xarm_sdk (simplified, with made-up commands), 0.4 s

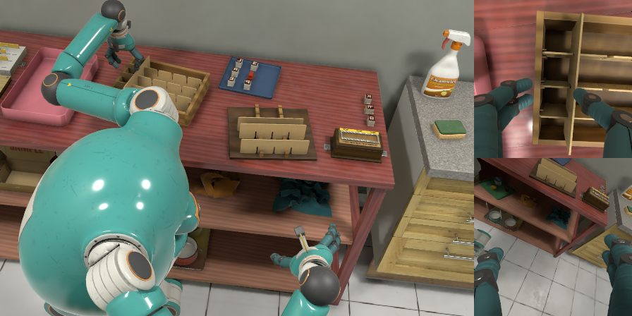R 439 -54 1027, -2 80 -60, 86 32 40, 126, tips 0 -75 146, 12 74 147, -12 74 147. L -154 671 931, 4 22 -98, 99 -17 0, 52, tips 0 35 145, 12 -34 146, -12 -34 146. Base. Camera 282 -751 1998, -2 70 -72, 99 9 7
right.set_servo_cartesian([439.4, -53.8, 1027.0, 146.7, -43.9, 134.8])
right.set_gripper_position(850)
right.move_thumb(0.0, -74.9, 145.6)
right.move_index(11.5, 73.6, 146.7)
right.move_middle(-11.5, 73.6, 146.7)
left.set_servo_cartesian([-153.8, 670.6, 930.5, 179.8, -12.8, 80.4])
left.set_gripper_position(349)
left.move_thumb(0.0, 35.1, 145.2)
left.move_index(11.5, -34.1, 146.2)
left.move_middle(-11.5, -33.6, 146.3)
base.move(0.0, 0.0, 0.0)

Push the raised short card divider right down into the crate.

right.set_servo_cartesian([439.5, -53.8, 1026.9, 146.7, -43.9, 134.8])
left.set_servo_cartesian([-153.8, 670.4, 902.9, 179.9, -12.7, 80.3])
left.set_gripper_position(352)
left.move_thumb(0.0, 35.2, 145.1)
left.move_index(11.5, -34.5, 146.0)
left.move_middle(-11.5, -33.7, 146.3)
base.move(0.1, 0.0, 0.0)
